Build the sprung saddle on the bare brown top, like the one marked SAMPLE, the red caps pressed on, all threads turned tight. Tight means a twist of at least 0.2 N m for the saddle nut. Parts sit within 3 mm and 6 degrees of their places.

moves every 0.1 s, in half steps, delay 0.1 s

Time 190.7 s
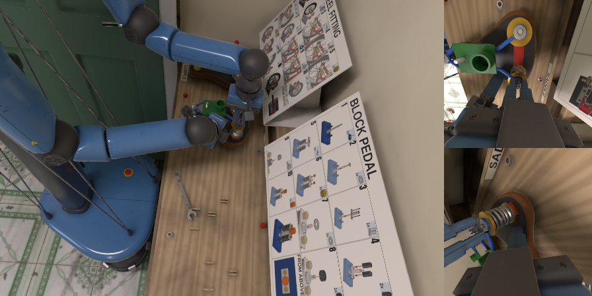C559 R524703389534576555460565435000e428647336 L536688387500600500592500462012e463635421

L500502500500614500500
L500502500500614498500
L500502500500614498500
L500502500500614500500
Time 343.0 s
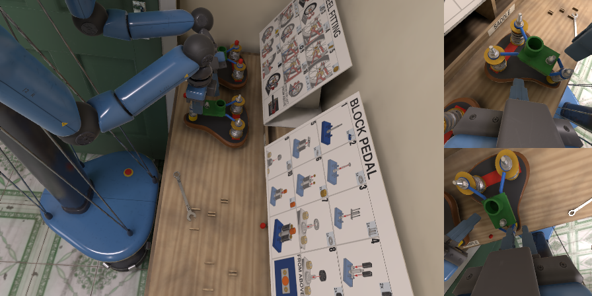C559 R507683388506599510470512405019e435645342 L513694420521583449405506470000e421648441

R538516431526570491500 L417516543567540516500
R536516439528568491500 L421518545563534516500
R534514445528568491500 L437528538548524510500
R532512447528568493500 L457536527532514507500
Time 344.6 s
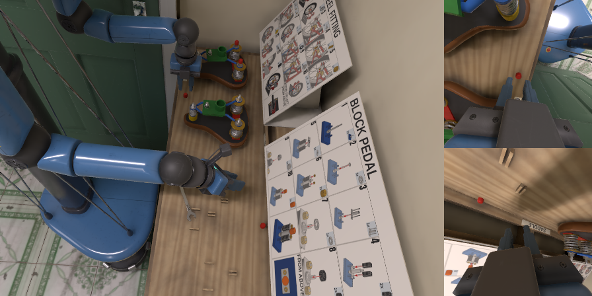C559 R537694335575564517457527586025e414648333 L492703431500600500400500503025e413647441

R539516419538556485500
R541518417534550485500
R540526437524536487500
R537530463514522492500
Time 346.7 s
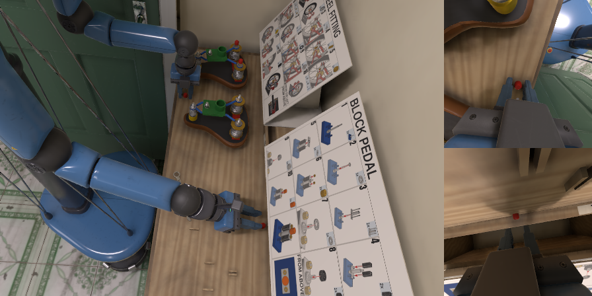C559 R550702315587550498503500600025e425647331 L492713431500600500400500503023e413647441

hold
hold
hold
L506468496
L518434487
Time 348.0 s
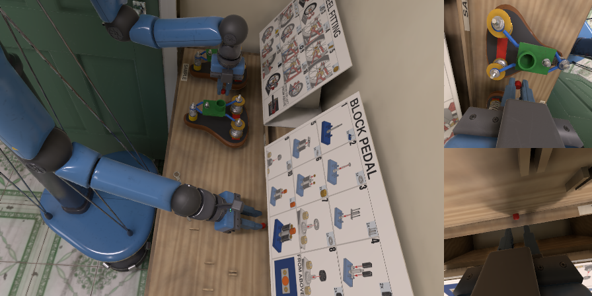C559 R550703315587550498503500600025e425647331 L528682411500600500400499503015e455640431

L540488487
L518494495
hold
hold
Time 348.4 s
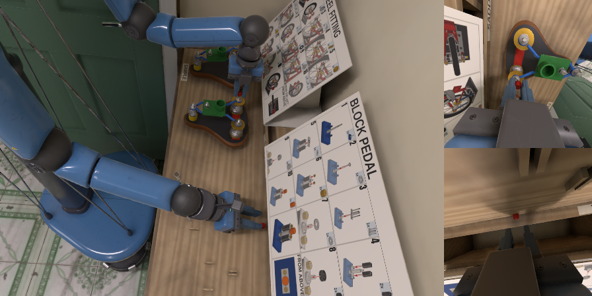C559 R550703315587550498503500600025e425647331 L536680409500600500400500503015e460638430

L498500500
hold
hold
R516518499 L502508508
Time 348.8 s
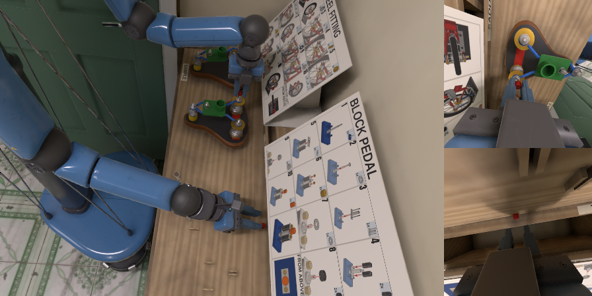C559 R550702315587550498503500600025e425647331 L536680409500600500400500503015e460638430

R530536499 L505514516
R532536499 L506514514
R524526499500500502483 L504512508
R512514500 L500510502
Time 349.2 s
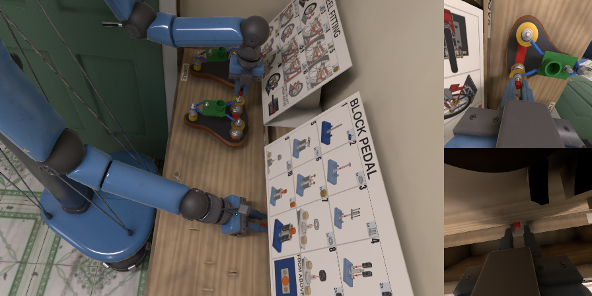C559 R556709315586550498503500600025e434646330 L537683412500600500400500503015e460638431

L498510500
L498508500
L498508500
L500506500
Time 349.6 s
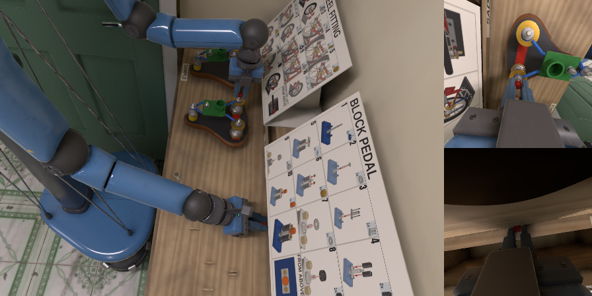C559 R556710315586550498503500600014e435646329 L536685412500600500400500503015e460638431

hold
hold
L500500500
hold
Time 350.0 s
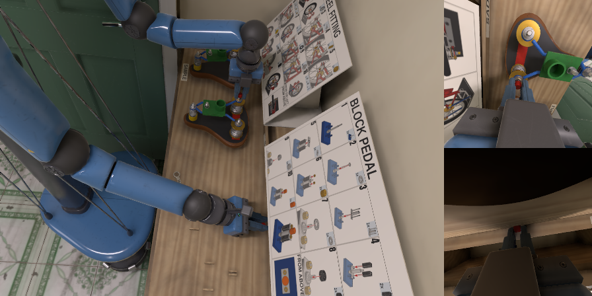C559 R556710315586550498503500600014e435646329 L537685412500600500400500503015e460638431

hold
hold
L500506500
L500514500
L500516500
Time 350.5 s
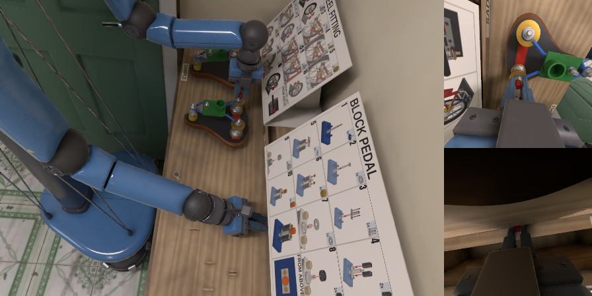C559 R556710315586550498503500600014e435646329 L537686412500600500400500503015e460638431

L500522500
L500522500
hold
L500522500500502502500
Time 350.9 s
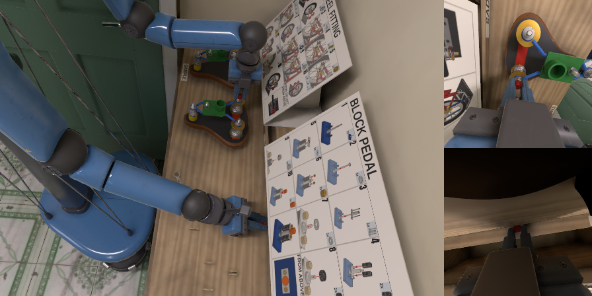C559 R556710315586550498503500600014e435646329 L536686412501600500400501503015e460638431

hold
hold
L500510500
L500502500500500502510
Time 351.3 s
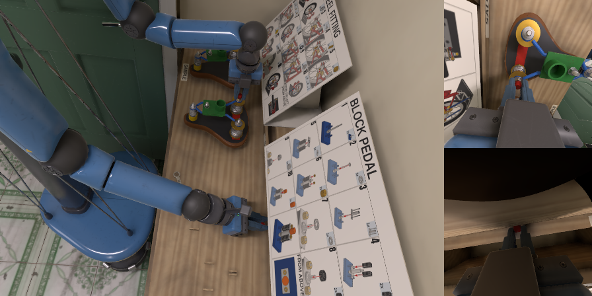C559 R556710315586550498503500600014e435646329 L536686412501600500400501504015e460638431

L500500500500500502508
L500498500
hold
hold
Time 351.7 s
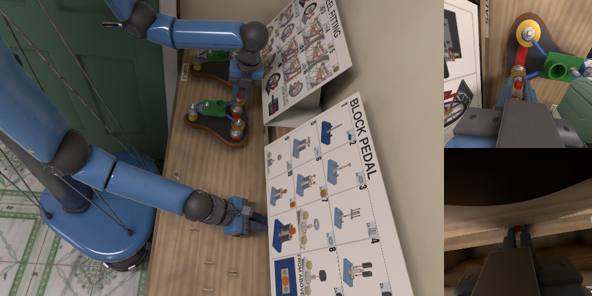C559 R556710315586550498503500600014e435646329 L537686411500600500400500504022e460638431

hold
hold
hold
hold
R482472507500498498500
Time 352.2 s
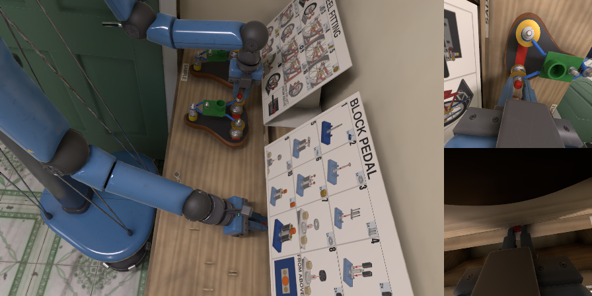C559 R556710315586551498503500600014e435646329 L537686412500600500400500504023e460638431

R463444521500494500500
R456438565500484500500
R460444611502472500500
R462450635502462500500
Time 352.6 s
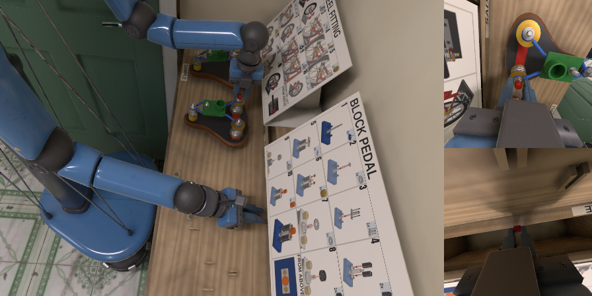C559 R549700324586551505494500600014e421648332 L536686411500600500400500504023e460638431

R463452643502454500500
R463452643502450500500
R461452641500448500500
R462454635500452498500
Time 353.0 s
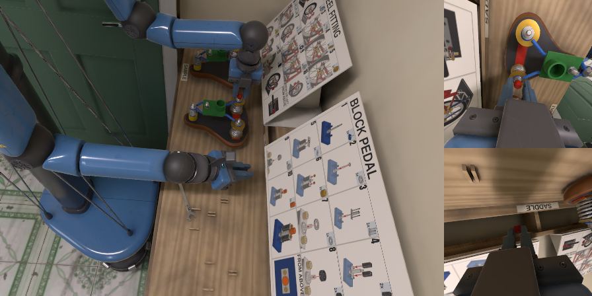C559 R540689354580551533462499593014e414648333 L537686412500600500400500504023e460638431

R464456625502460498500
R469464603502472500500
R478474577500482500500
R487484544
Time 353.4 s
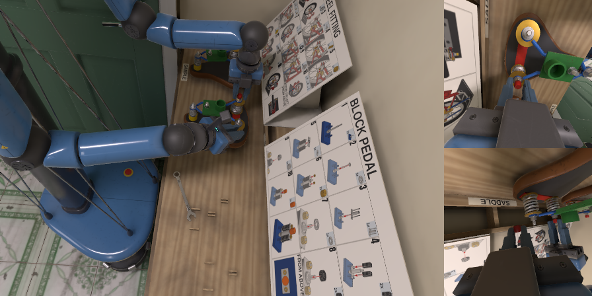C559 R533681378569551551441500580014e414648332 L536686412500600500400500504023e460638431

R495492520
R498498506502498500500
R500498502
hold
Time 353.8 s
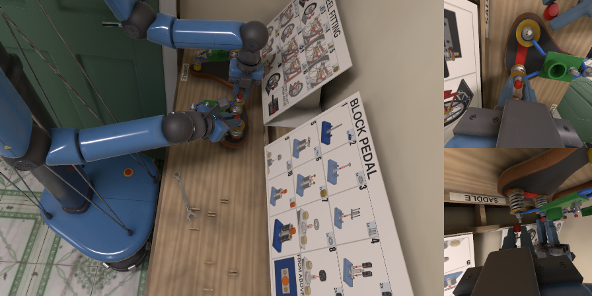C559 R532679383568550554438499579014e415648332 L537686412500600500400500504023e460638431

hold
hold
R519500521
R533502539
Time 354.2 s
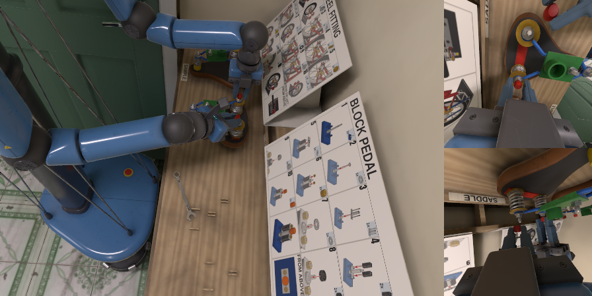C559 R533679384568550554438500579014e417648332 L536686412500600500400500504023e460638431

R525504531
R510506514
R502508502
R498510500
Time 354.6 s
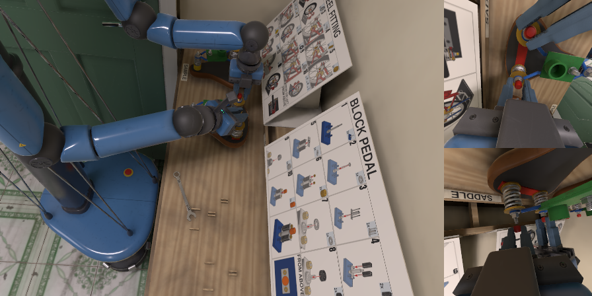C559 R537681389568550554438499579014e421648334 L537686412500600500400500504023e460638431

R498510498
R498510500
hold
hold
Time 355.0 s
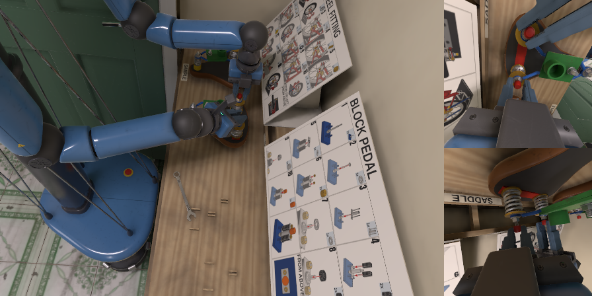C559 R537682389568550554438500579014e421648334 L536686411500600500400500504023e460638431

R500502500
hold
hold
R500506500
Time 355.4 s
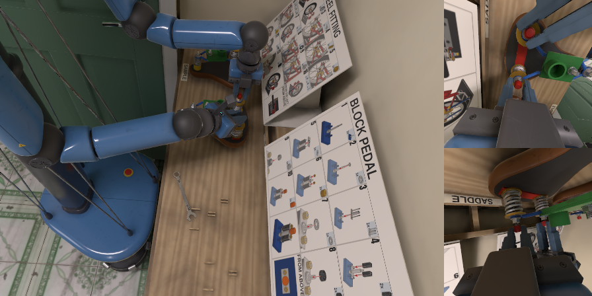C559 R537683389568550554438500579014e421648334 L536686412500600500400500504023e460638431

R500512500
R500518500
R500524500498500502500
R500524500
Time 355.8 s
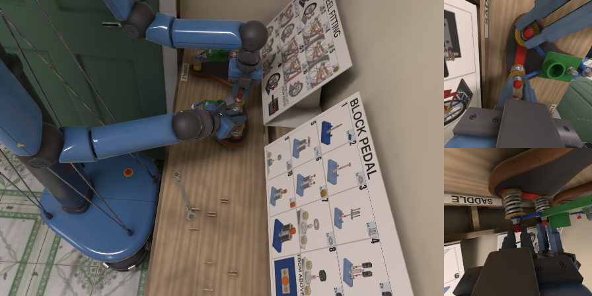C559 R537683389569549554438500579014e421647334 L536686411500600500400500504023e460638431

L504504502500500500500
hold
hold
R500512500 L504500500
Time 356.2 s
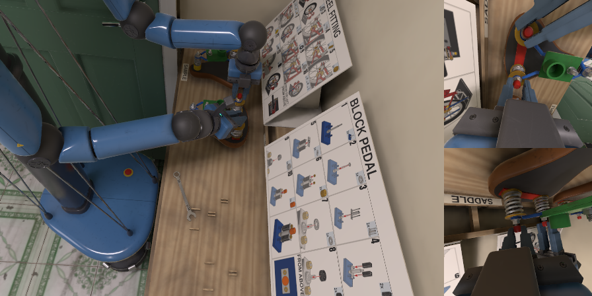C559 R537683389569548554438500579014e421648334 L536686412500600500400500504023e460638431

R500502500496500504510
R500500500498500504509
hold
hold
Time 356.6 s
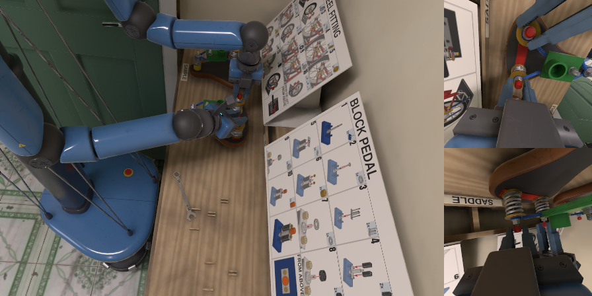C559 R537683389568550554438499579024e421648334 L537686412500600500400500504023e460638431

hold
hold
hold
hold
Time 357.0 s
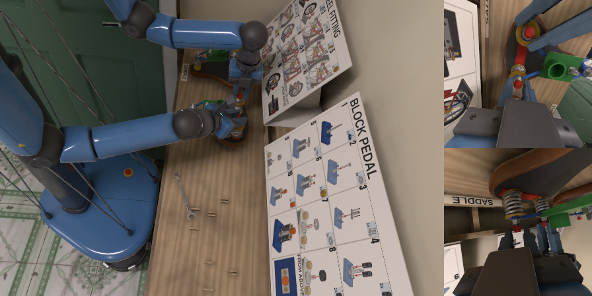C559 R537683389568551553438500579023e421648334 L536686412500600500400500504023e460638431

hold
R500500500
hold
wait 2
R498470486494498504500 L498478510500500498500
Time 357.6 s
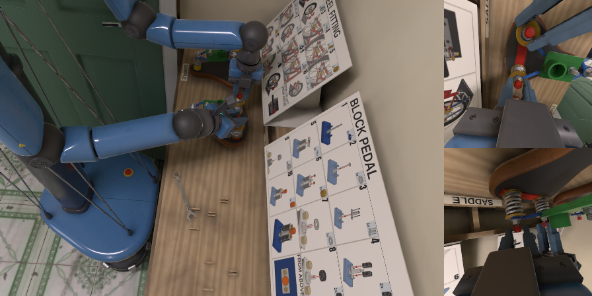C559 R537683389568551553438500579023e421648334 L536686412500600500400500504023e460638431

R493444468484496513540 L497458526
R488442438471498525540 L494464556500500494500
R483450413459502537540 L491480584498500492540
R481452397453514546540 L489488604500500490540
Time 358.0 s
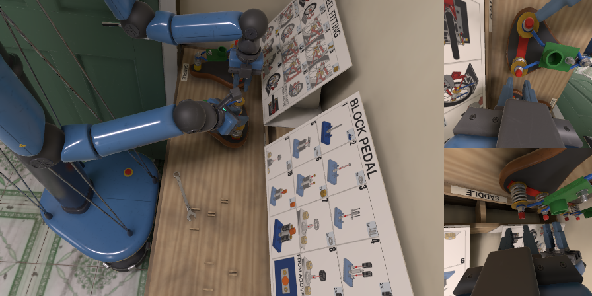C559 R535673379559567545437504577023e425647334 L536680420504600500400504504023e456640435

R479454393454526550540 L490490616502498488540
R481456405461532541538 L490490614504498488540
R485460420473528529500 L491490606504500488540
R488472444485518519500 L491492590504500490535
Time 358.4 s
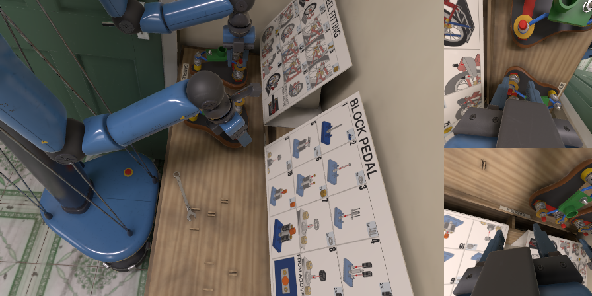C559 R531663358539591512450510586077e439645337 L533677445512599501401512503053e449643442

R493486470492508510500 L490492568
R498494488 L495494544504500498500
L499496524
R500500500500502500500
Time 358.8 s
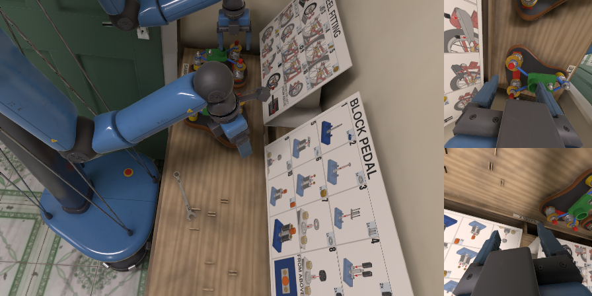C559 R530660352534594506454511588079e441644337 L532676458516599502401516504080e448643445

L500500502
hold
hold
hold
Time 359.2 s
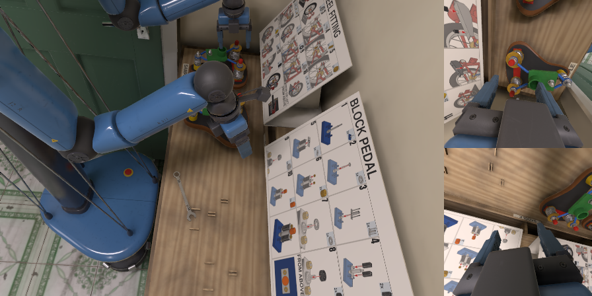C559 R530660352534594505455511589079e441644337 L532676459516599503401516504080e448643445

hold
hold
hold
hold
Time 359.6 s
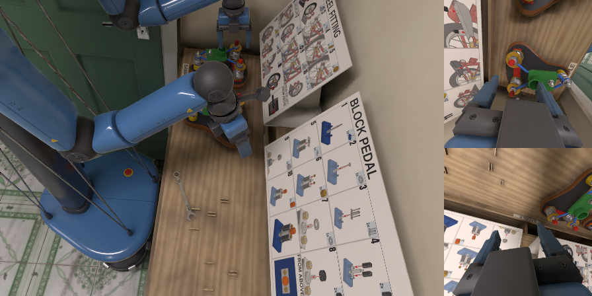C559 R530660352534594505455511589079e441644337 L532676459516599503401516504080e448643445

hold
hold
hold
hold
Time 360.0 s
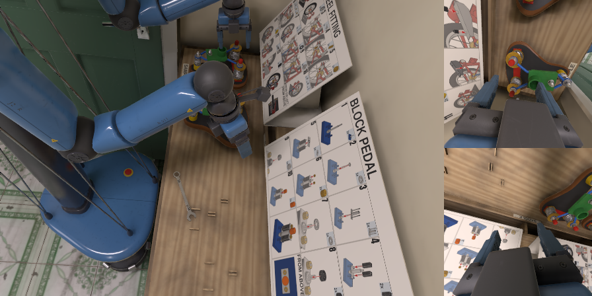C559 R530660352534594505455511589079e441644337 L532676459516599503401516504080e448643445

done
